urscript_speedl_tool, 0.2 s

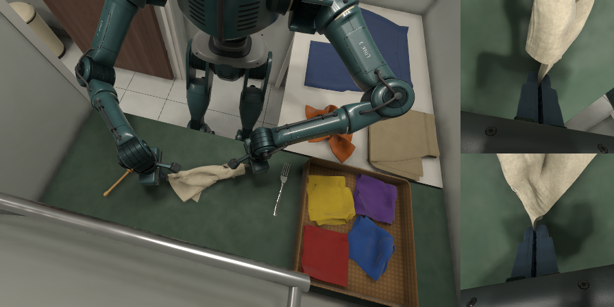R -202 704 184, 5 100 -1, 5 -1 -100, 2. L 110 713 229, 0 100 1, -26 -1 97, 2. Base. Camera 1530, 4 93 36, 100 -5 0

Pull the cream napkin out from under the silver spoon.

speedl(in_tool([-0.022, 0.002, -0.010, 0.00, 0.00, -0.08]), a=5) # right
rq_move(243) # right
speedl(in_tool([0.000, 0.000, 0.000, 0.00, 0.00, 0.00]), a=5) # left
rq_move(255) # left
set_base([0.000, 0.000, 0.00])
